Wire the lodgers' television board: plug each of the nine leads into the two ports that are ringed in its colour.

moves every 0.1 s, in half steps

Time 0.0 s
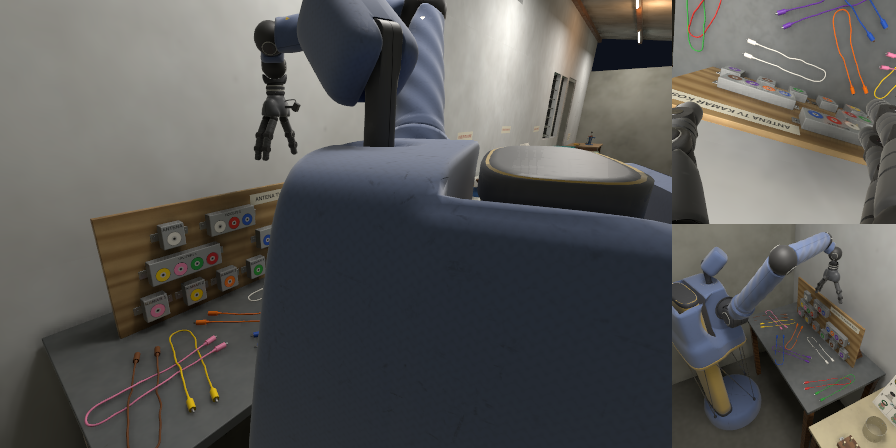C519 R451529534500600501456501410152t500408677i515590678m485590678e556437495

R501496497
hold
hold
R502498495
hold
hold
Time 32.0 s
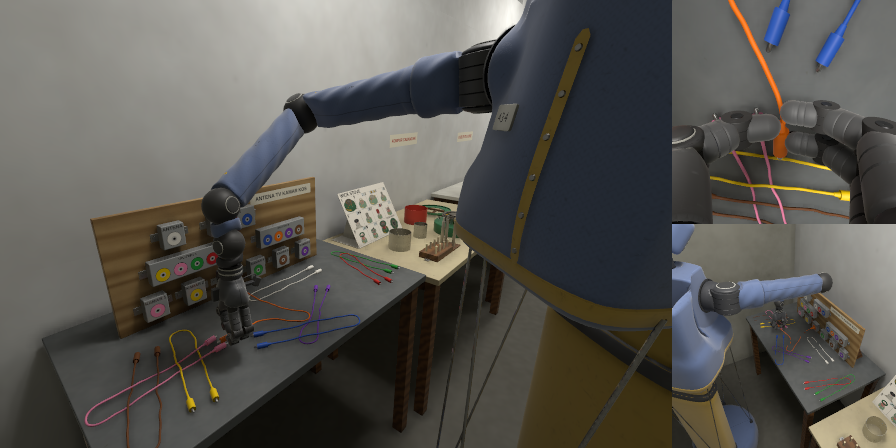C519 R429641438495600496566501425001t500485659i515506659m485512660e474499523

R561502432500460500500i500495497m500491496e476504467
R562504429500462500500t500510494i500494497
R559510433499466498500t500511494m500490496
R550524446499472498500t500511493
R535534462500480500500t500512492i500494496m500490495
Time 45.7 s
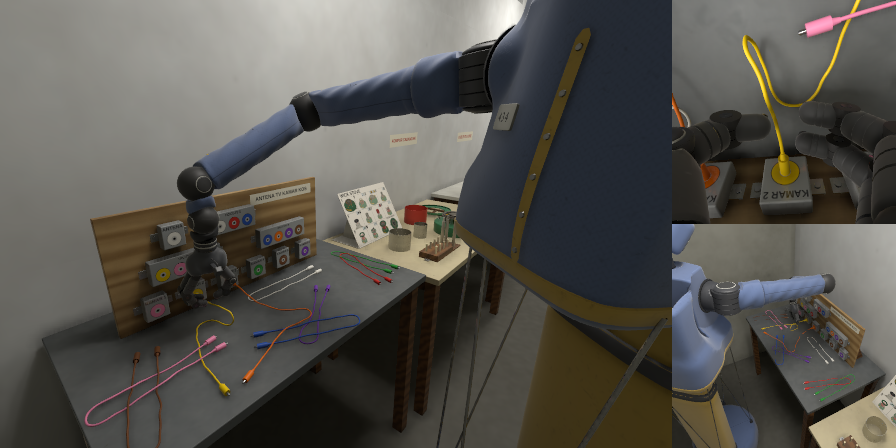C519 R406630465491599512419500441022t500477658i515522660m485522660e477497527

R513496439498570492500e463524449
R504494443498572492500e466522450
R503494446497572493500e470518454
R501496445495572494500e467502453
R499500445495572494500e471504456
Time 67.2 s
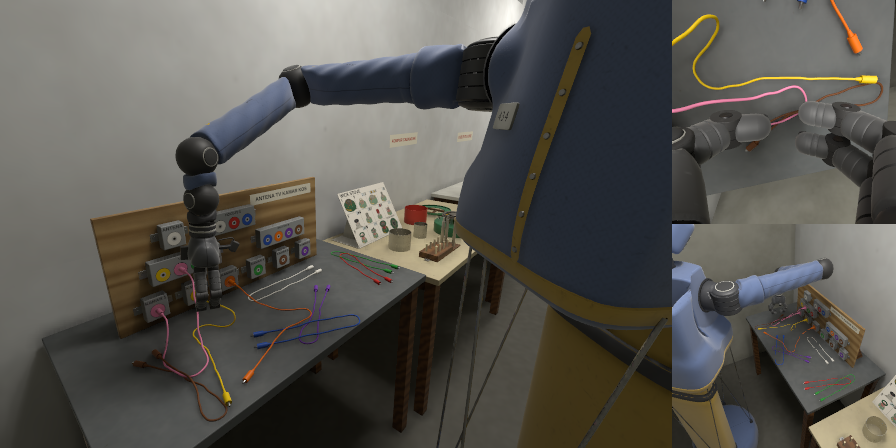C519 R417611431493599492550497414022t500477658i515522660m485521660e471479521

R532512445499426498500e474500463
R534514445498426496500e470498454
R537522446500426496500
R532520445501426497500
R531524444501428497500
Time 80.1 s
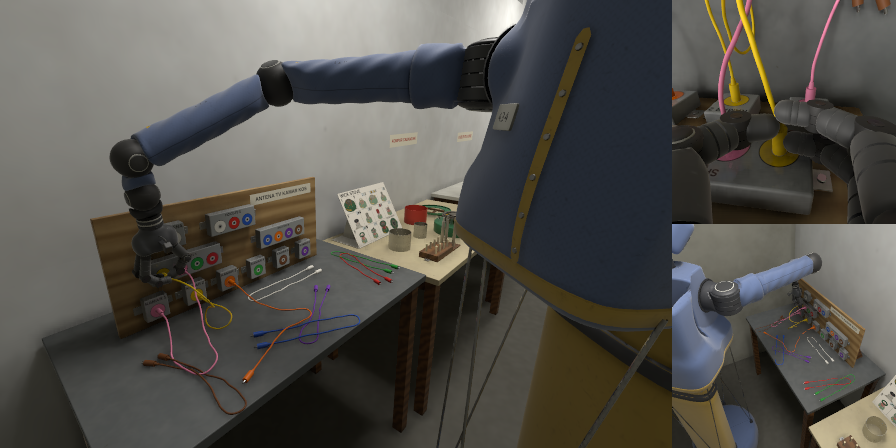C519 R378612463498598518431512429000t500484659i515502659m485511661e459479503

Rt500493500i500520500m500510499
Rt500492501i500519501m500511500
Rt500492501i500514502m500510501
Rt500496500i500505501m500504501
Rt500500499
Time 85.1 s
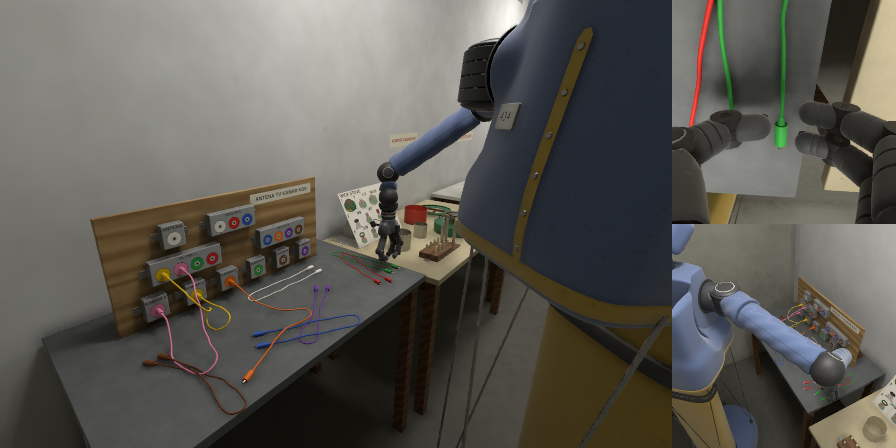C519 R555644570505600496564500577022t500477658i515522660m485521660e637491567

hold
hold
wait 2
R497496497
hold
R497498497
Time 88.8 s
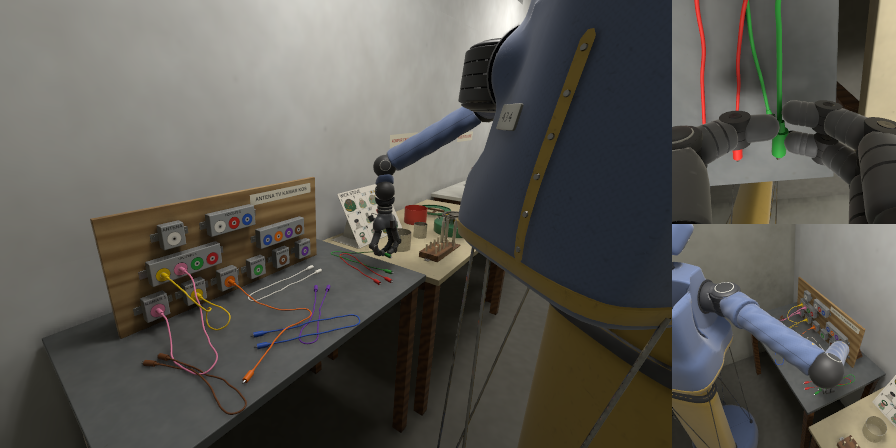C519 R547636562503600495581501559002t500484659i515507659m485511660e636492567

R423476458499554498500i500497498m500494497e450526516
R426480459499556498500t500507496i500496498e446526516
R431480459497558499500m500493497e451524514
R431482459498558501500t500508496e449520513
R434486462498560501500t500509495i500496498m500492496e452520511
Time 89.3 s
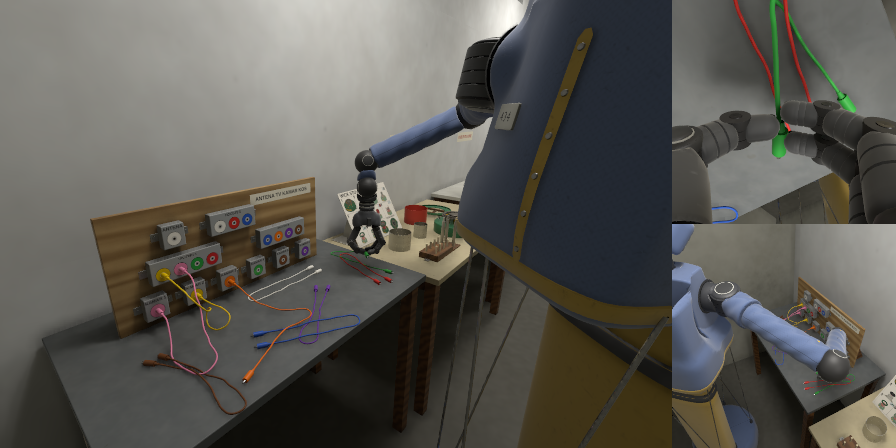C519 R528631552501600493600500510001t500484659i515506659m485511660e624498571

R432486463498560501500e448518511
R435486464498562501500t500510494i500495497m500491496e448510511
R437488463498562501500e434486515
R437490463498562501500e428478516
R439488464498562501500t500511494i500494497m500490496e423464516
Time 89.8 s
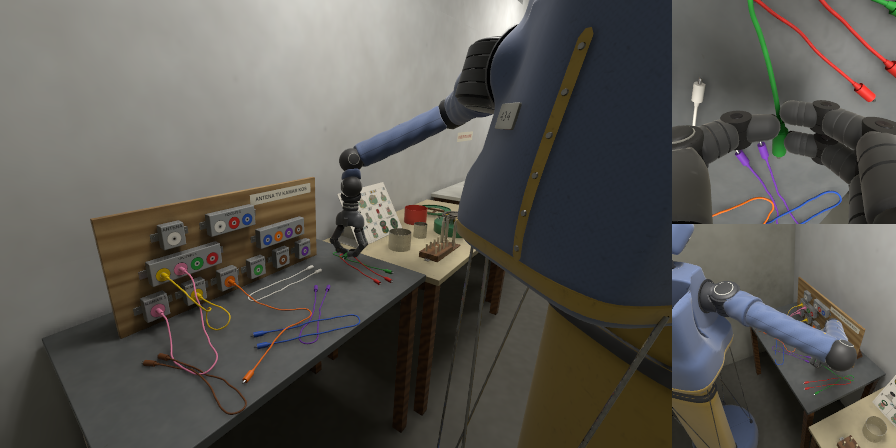C519 R509628543496600492589500454001t500485659i515506659m485511660e608497574

R439488464498562501500e416454514
R439490462498562501500t500512493i500493497m500489495
R437490463500564500500
R438490465501562502500t500514491i500492495m500488494
R438490465499562503500
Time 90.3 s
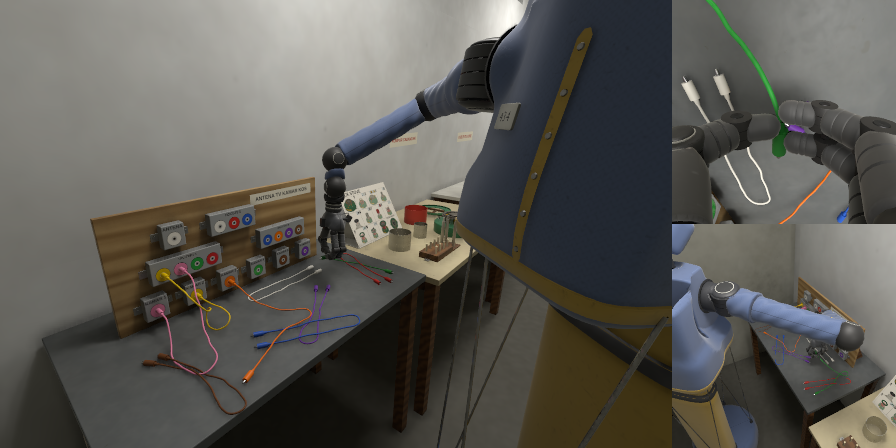C519 R492626534492600496548500412000t500485660i515505659m485511660e586490577

R438492465499562503500t500515491i500492495m500487494
R437492463500562500500
R435492464500560500500t500516490i500491495m500486493
R432494463501558502500
R430496464501558502500t500517489i500490494m500485493
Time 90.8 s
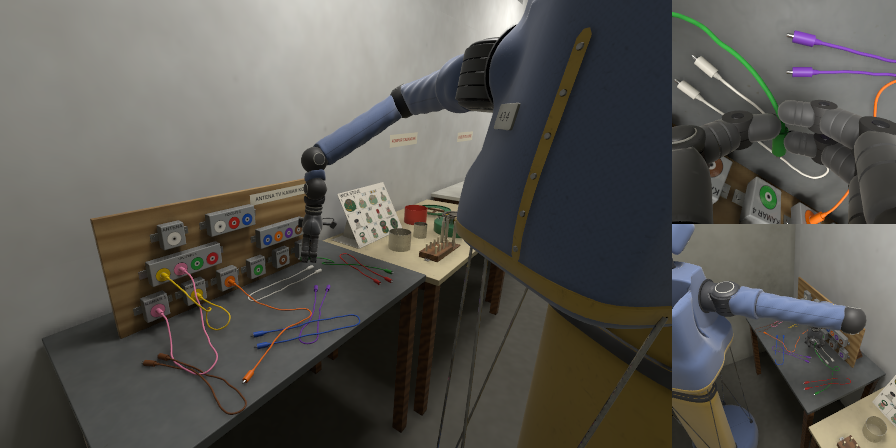C519 R473625525490599501493500400000t500486660i515504659m485511660e562487576

R428496463501558502500
R424500465501554502500t500518488i500490493m500484492e385484471
R420508466501552502500
R418522476501548502500t500519487i500489493m500483491
R425542486500542500500
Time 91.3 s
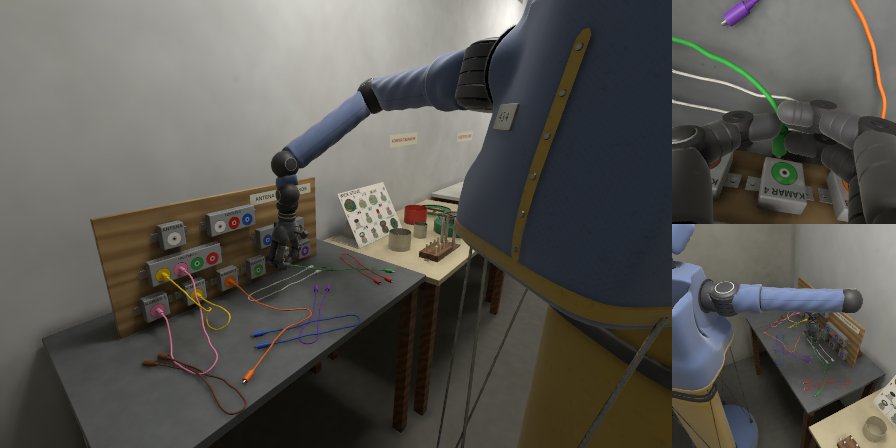C519 R454627517490599506450500414000t500486660i515504659m485511661e531483567

R429544504501526502500t500519486i500488492m500482490e424518465
R440540517501510502500e453534475
R458530524t500520485m500481490e479534488
R473518523e490524493
R488504512t500521484i500487491
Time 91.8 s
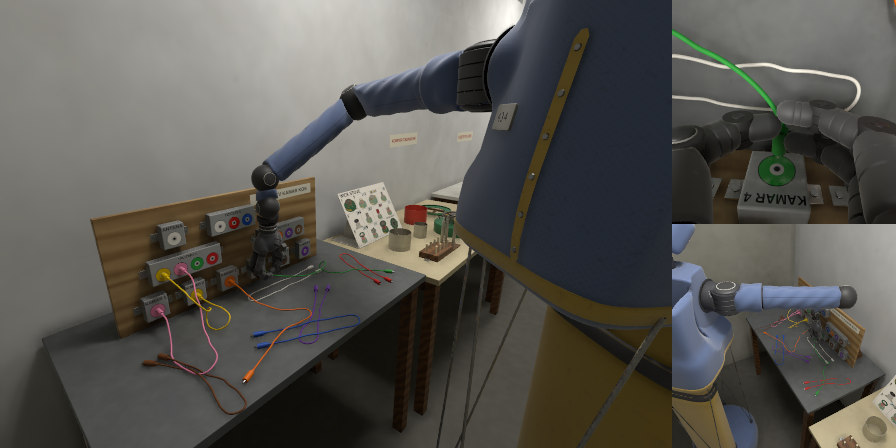C519 R437638520492599508436501423000t500486660i515503659m485511661e519489561

hold
Rt500522484m500480489
R502496499
Rt500523483i500486490m500479488
R498496501
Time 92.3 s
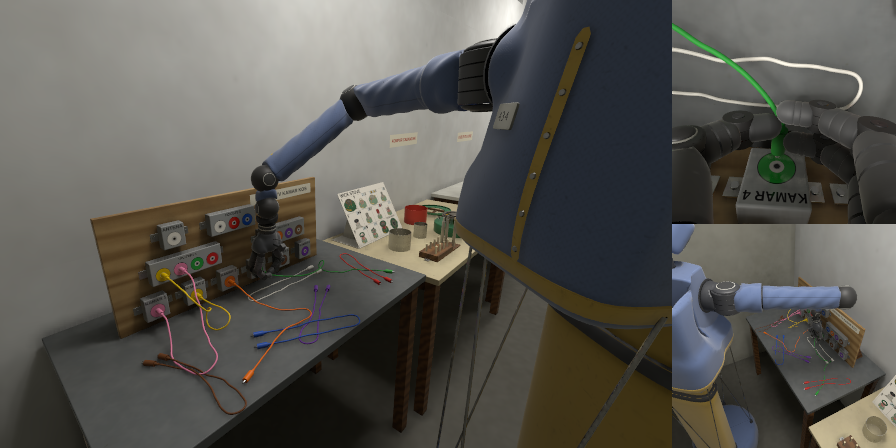C519 R436638521491599508437501423000t500486661i515503659m485511660e519489561

R497494503501502502500t500521485i500487492m500481490
R495494504502502504500t500518487i500490493m500484492
R497494503t500515490i500493495m500486494
R495494504t500514491m500487495
R494496505
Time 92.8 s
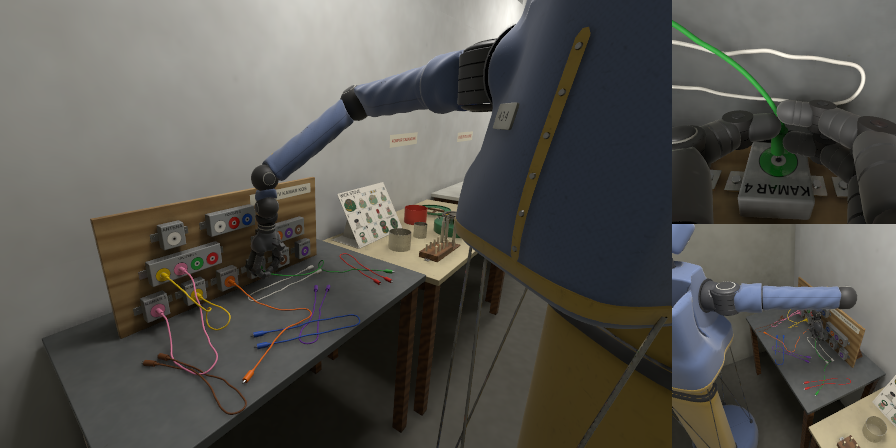C519 R435638523490599509436500423000t500486661i515503660m485510661e519489562

R492496506
R490496507
R487496510t500517489i500491494m500485493
R488498512t500519487i500489493m500483491
R488498512t500521485i500487492m500482490
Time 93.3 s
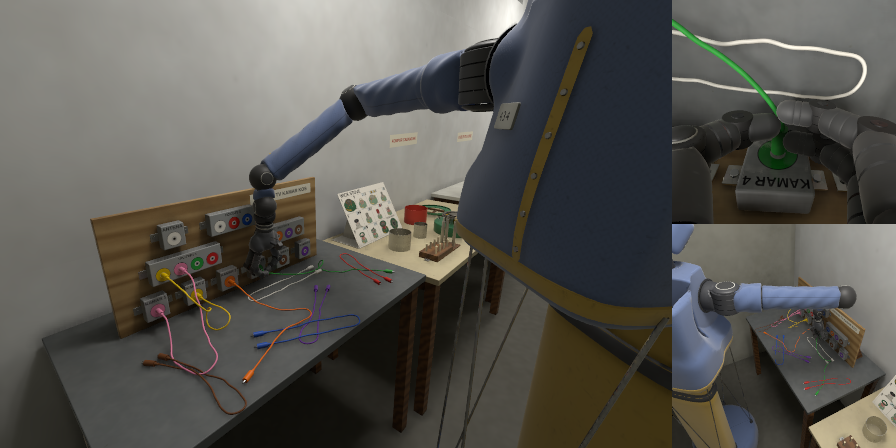C519 R433638524490599509436500423000t500485661i515503660m485510661e518490561

R486498513t500523483i500486490m500480488
Rt500525481i500484489m500478487
Rt500526480i500484488m500477486
R496496506
R501496502
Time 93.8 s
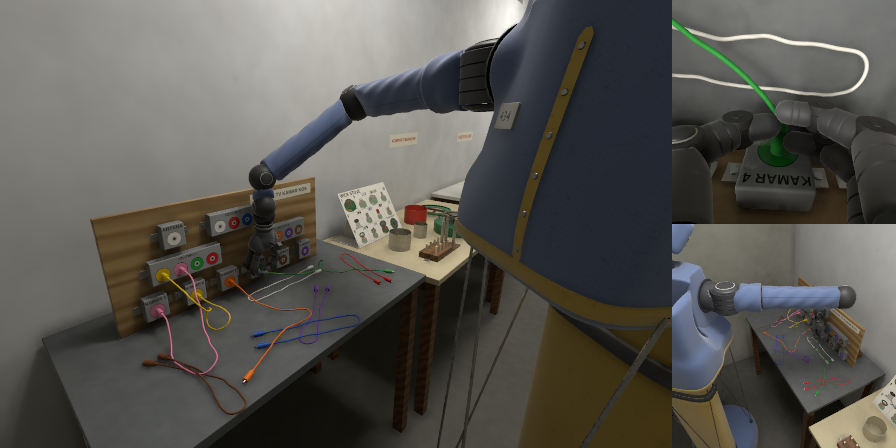C519 R432638525490599509436500423000t500486661i515502660m485510661e518490561

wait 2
Rm500478487
Rt500519486i500492492m500485491
Rt500504493i500507498m500499496
Rt500493498i500518500m500510499
Rt500490499i500519501m500511500
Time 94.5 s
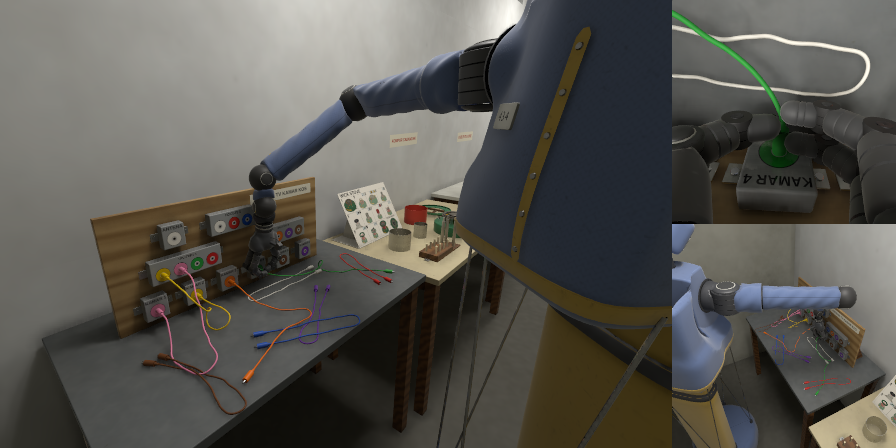C519 R432638525490599509436500423003t500485659i515509658m485513659e518490561

Rt500490501m500511501
Rt500495500i500506501m500505501
R503496497t500500499i500501500m500501500
R505494496
R513478490t500501500i500499500
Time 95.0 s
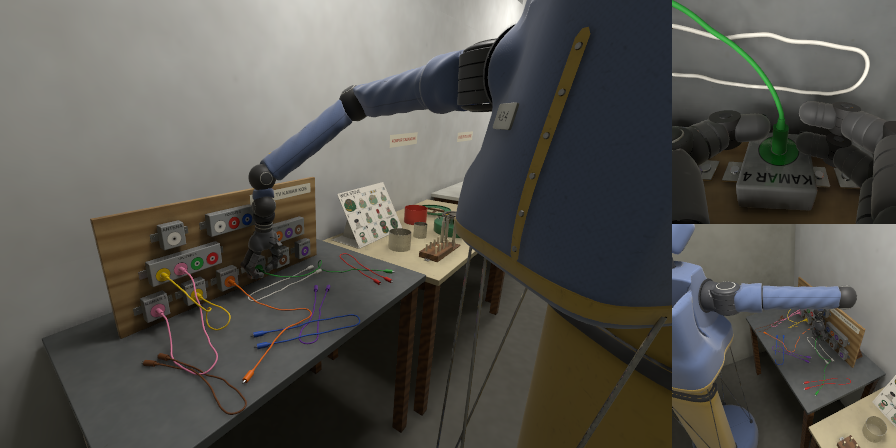C519 R432638525490599509436500423023t500477658i515522660m485522660e518490561

R526462479
R555460461500498500500
R584470452500494500500
R597480471499478498500e562492529
R598488497501460497500
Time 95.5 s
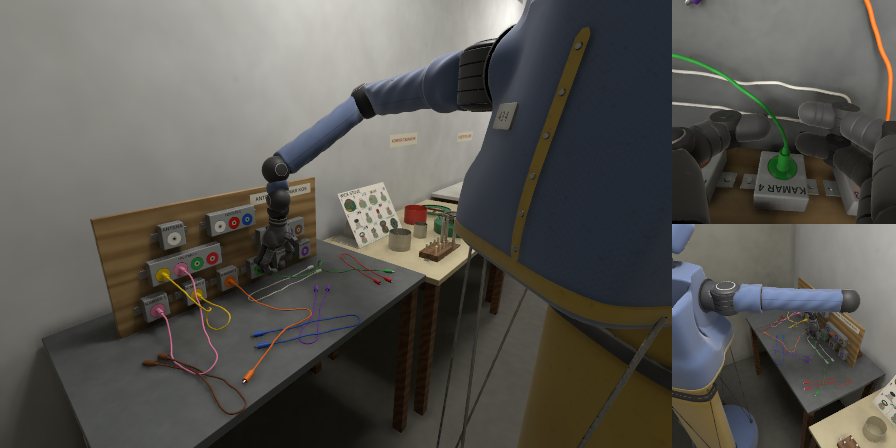C519 R445630517489599508439500421022t500477659i515521660m485522660e530487567

R594492514501446497500
R592494522501442497500
R586492524501438497500
R582490519501436497500
R579488519501436497500
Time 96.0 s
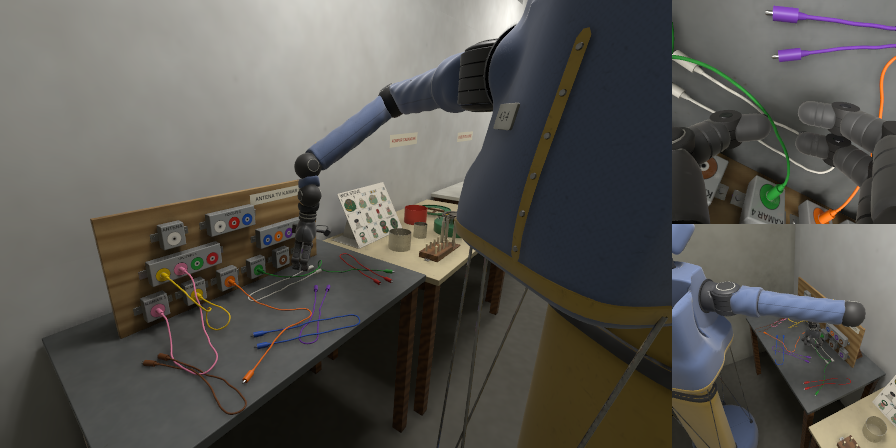C519 R472629522488599503493502400022t500477659i515521660m485522660e556487575

R575490520501434497500
R573490519502432499500e593500510
R572490517502432499500e592502508
R572490517502432499500e588500505
R572490517502432499500e582494502
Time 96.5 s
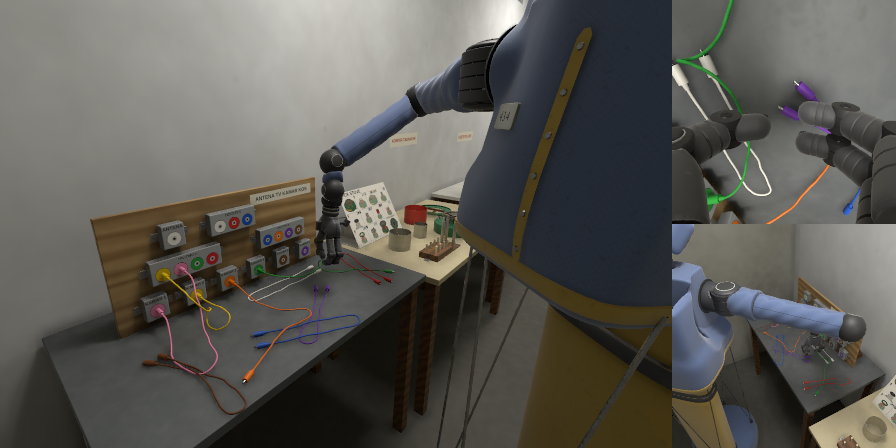C519 R489627527489599498548504412022t500477659i515521660m485522660e581486577

R570490518502432499500e579494499
R570490518503432501500e580492496
R572492517503430501500e574488494
R572492517503430501500e573484495
R573492519503432501500e571484491
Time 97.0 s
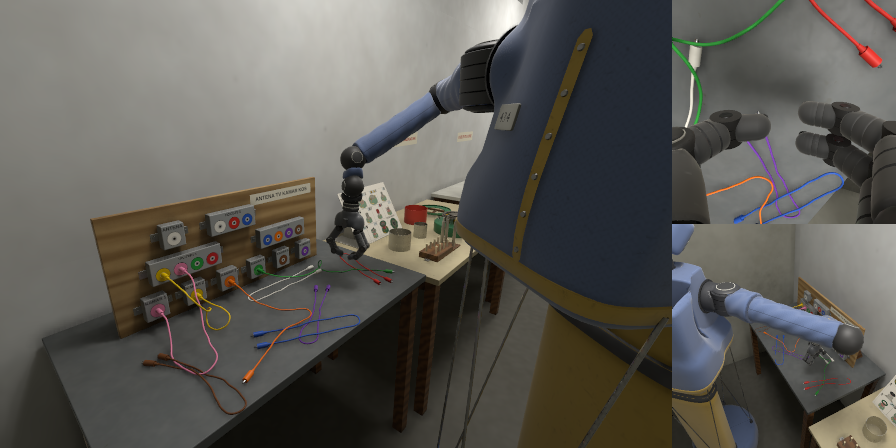C519 R508625532491599494591505459022t500477659i515521660m485522660e602483576

R575494518503434501500e570482485
R576496518501434502500e565478488
R575500518501434502500e564480486
R578504521501434502500
R578510521501438502500
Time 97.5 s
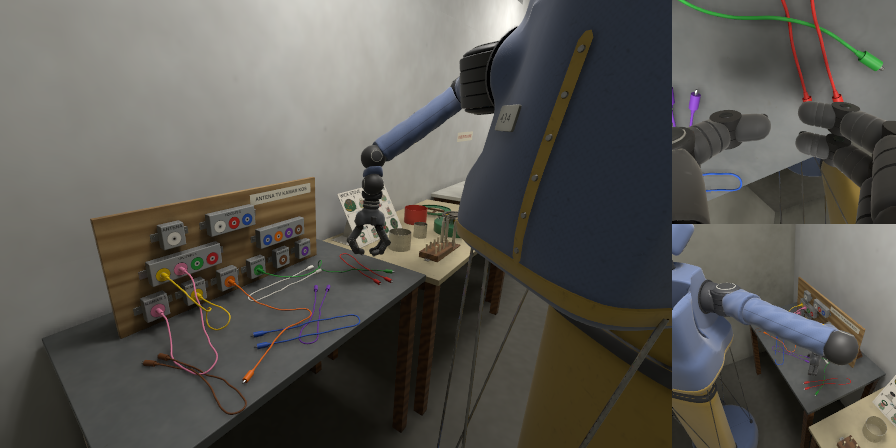C519 R529625537494599491598507520022t500477659i515521660m485522660e621478572

R573528519501442502500e531484490
R562548515501446502500e512496497
R537560509501456502500e483508506
R517564503501468502500e459514512
R502554499501482502500e459516512
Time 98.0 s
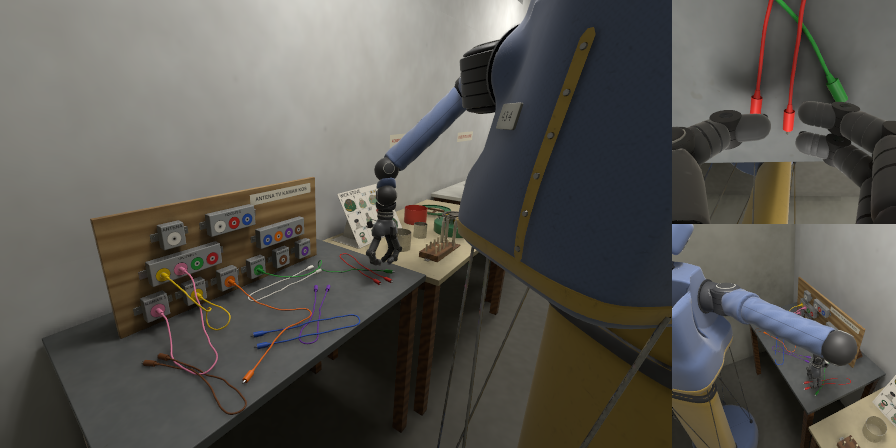C519 R544638541498599489575509565022t500477659i515521660m485522660e621476572

R499540498e465514510
R501520497e478508506
Re492508502
hold
hold
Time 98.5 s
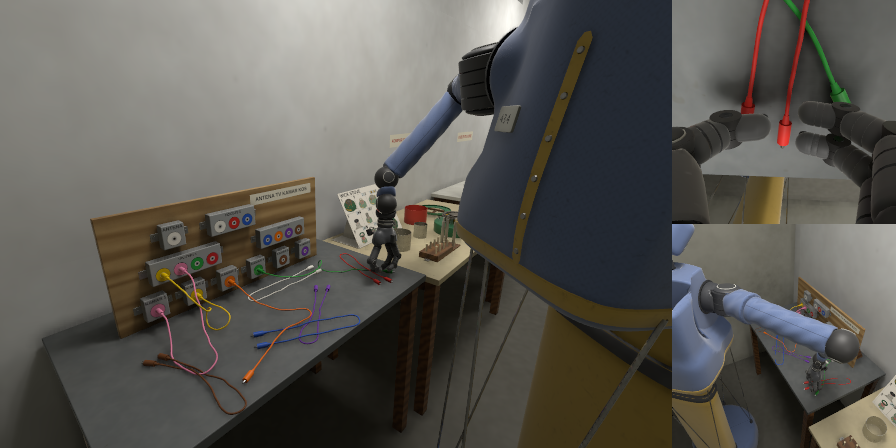C519 R545644541498599490574509567022t500477659i515521660m485522660e617478573

hold
hold
R508498488503494497500
R516500477505486496500
R517510475506480495500e448494511
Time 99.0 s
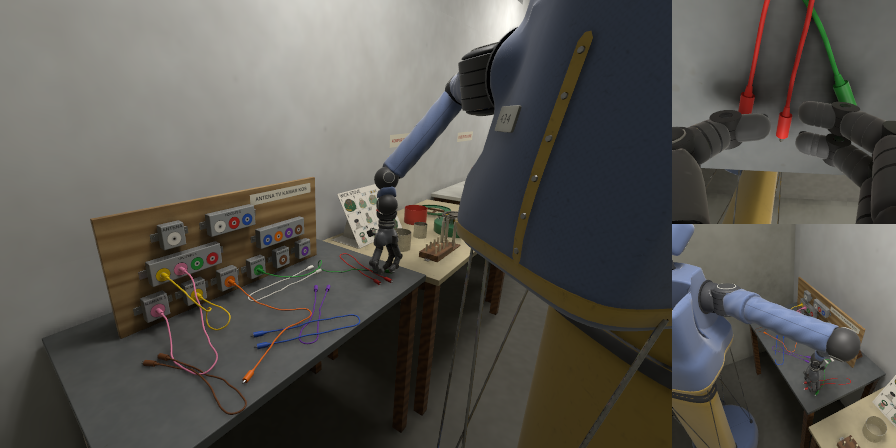C519 R547645539500600492569506572022t500477659i515521660m485522660e615478574

R515522480507478492500e419490515
R511528486507484492500e406494515
R505530491505492496500e421494510
R504524494502496499500e445498506
R505516496e466502503
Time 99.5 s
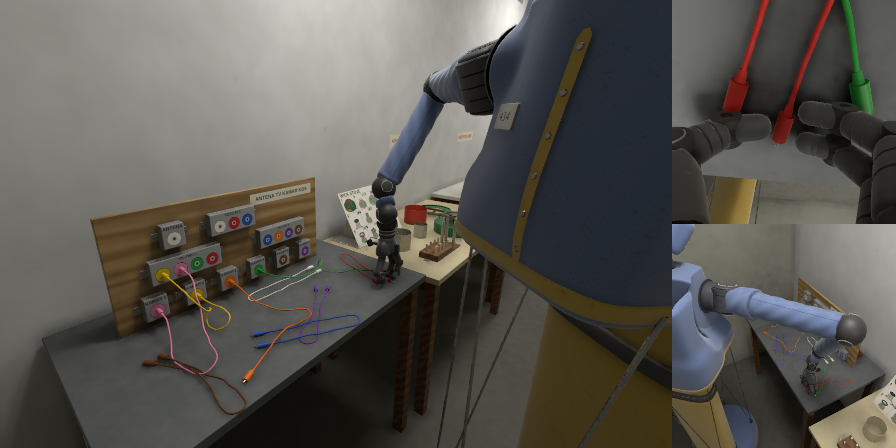C519 R549652536505600496561500579021t500477658i515521660m485522660e596476577

Re477500502
hold
hold
hold
R499502498i500501502
